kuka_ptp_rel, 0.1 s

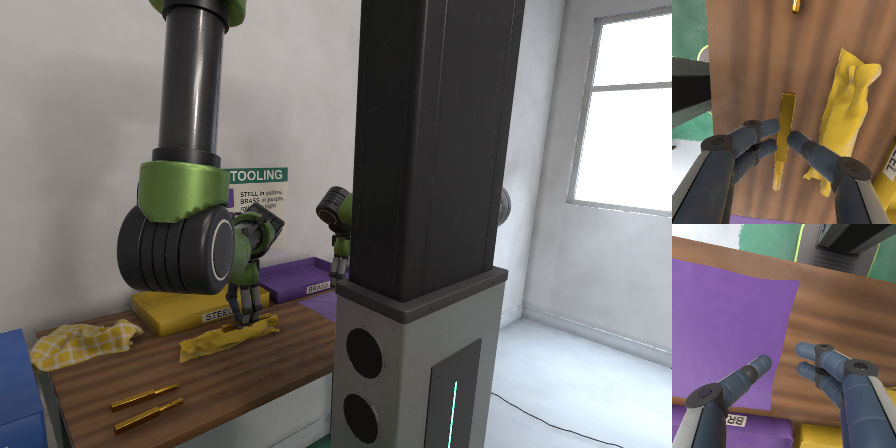R joints -11 -27 116 -40 -86 -93, 305 -250 963, 0 0 -100, -28 96 0, 25, tips 0 -21 145, 12 20 146, -12 20 147. L joints -46 -22 110 -33 -63 -123, 316 56 947, 0 1 -100, 100 4 0, 7, tips 0 12 145, 12 -12 147, -12 -13 146. Torso joints 839. Base. Camera -428 458 1344, 73 -66 -21, -66 -75 4

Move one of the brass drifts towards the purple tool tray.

R: PTP_REL {A1 0.06, A2 -0.06, A3 -0.02, A4 0.00, A5 0.10, A6 0.00}
R: GRIP(24.5)
L: PTP_REL {A1 0.05, A2 -0.14, A3 0.10, A4 0.11, A5 0.35, A6 -0.03}
L: GRIP(0.0)
L: SET_index({index_x 0.0, index_y 0.2, index_z -1.0})
